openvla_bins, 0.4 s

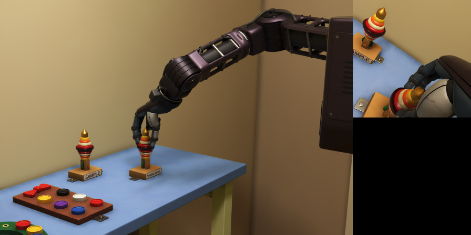R -74 58 1296, -7 98 19, -70 -19 69, 28, tips 12 19 104, 20 59 105, 5 59 104, -8 34 52, -18 33 47. Camera 424, 2 -98 -22

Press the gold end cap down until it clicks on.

127 111 125 128 128 128 34 128 128 128 128 128 128 128 128 128 128 128 128 128 128 128
